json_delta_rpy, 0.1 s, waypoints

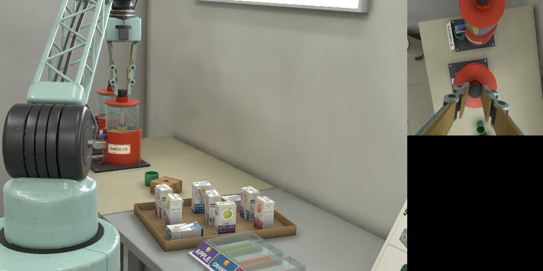R 964 445 272, 0 0 -100, 63 -78 0, 30. Base. Camera -869 -736 625, 88 41 -23, 43 -90 3

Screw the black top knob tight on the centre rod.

{"arm": {"position": {"x": 0.0, "y": 0.3, "z": -0.7}, "rotation": {"roll": 0.0, "pitch": 0.0, "yaw": 0.5}, "grip": 0.25}, "base": {"forward": 0.0, "left": 0.0, "turn_left": 0.1}}
